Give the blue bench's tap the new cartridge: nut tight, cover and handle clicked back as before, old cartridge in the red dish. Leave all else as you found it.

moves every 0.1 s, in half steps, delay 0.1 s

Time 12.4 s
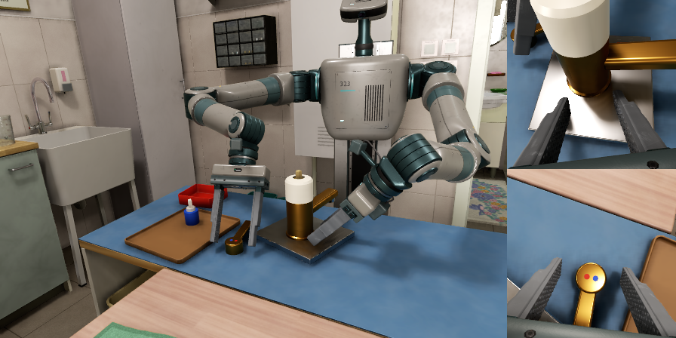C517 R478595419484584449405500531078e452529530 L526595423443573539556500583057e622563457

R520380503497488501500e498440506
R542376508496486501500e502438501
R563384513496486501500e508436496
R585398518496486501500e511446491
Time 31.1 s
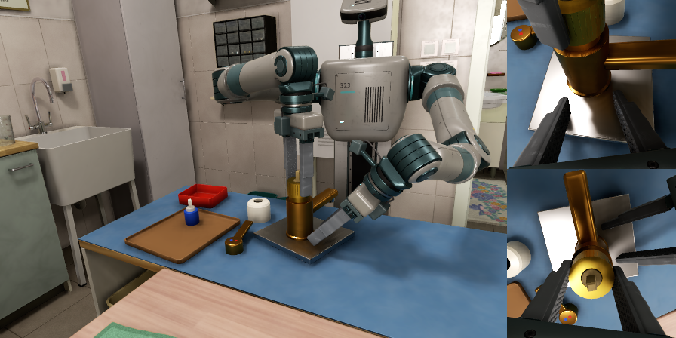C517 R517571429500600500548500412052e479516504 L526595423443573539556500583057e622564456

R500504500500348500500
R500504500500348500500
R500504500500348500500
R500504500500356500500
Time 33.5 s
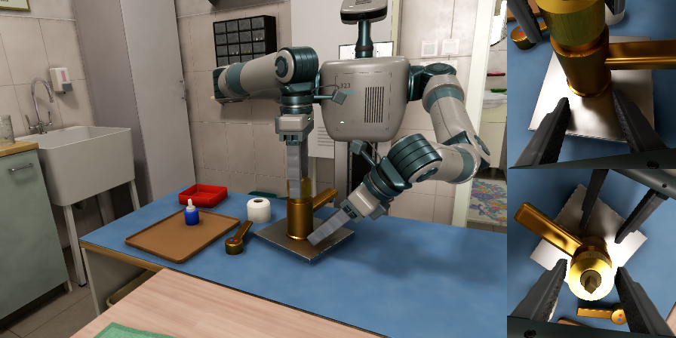C517 R517571429500600500457500410064e480515504 L526595423443573539556500583057e622564456

R500500500500652500500
R500502500500650500500
R500502500500650500500
R500500500499652502500
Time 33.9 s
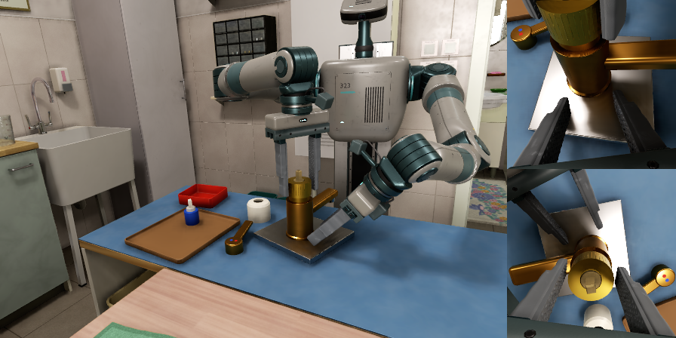C517 R517571429500600500404500471064e480514505 L526595423443573539556500583057e622564456

R498500499499652502500
R500500500500652500500
R499502502500652500500e502490501
R499500502500652500500
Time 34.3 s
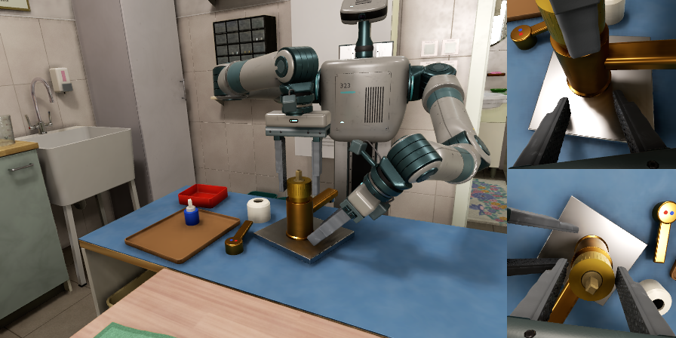C517 R517571429500600500414500552064e479513505 L526595423443573539556500583057e622564456

R498500499500652500500
R498500499500650500500
R498500499500650500500
R500500500500652500500
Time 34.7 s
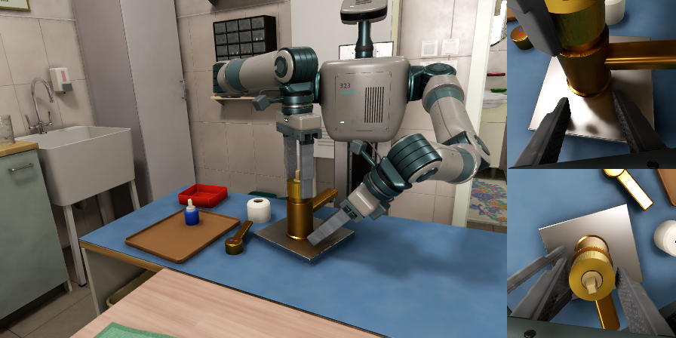C517 R517571429500600500480500598064e479511505 L526595423443573539556500583057e622564456

R500500500500652500500
R500502500500644500500
R498502499500606500500
hold
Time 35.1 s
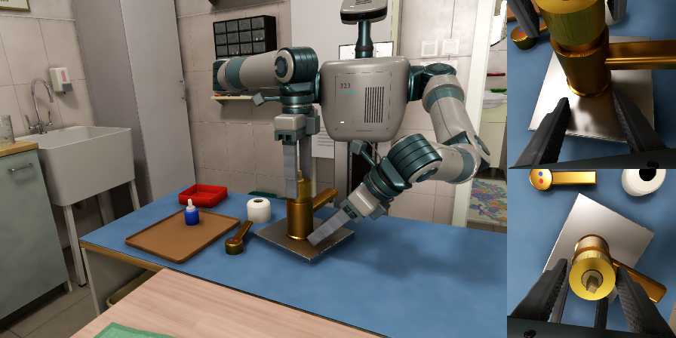C517 R517571429500600500557500582064e479510505 L526595423443573539556500583057e622564456

hold
hold
hold
hold
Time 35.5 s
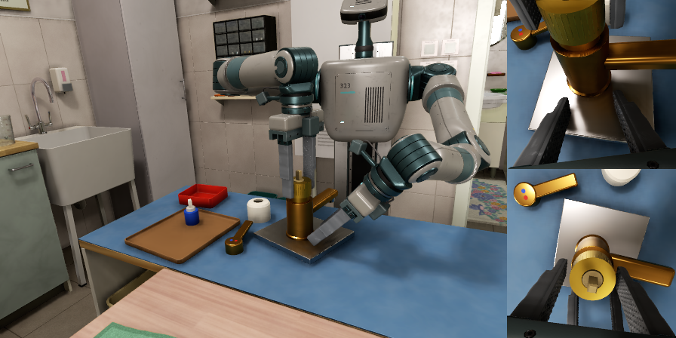C517 R517571429500600500571500571064e479510505 L526595423443573539556500583057e622564456

R499500502500454500460
R499500502500408500460
R498500499500372500460
R498500499500356500490
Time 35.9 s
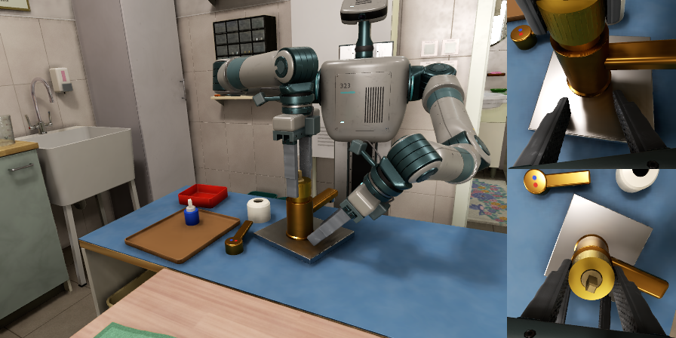C517 R517571429500600500549500587053e479510505 L526595423443573539556500583057e622564456

R498500499500352500490
R498500499500350500490
R498500499500348500500
R498500499500348500500
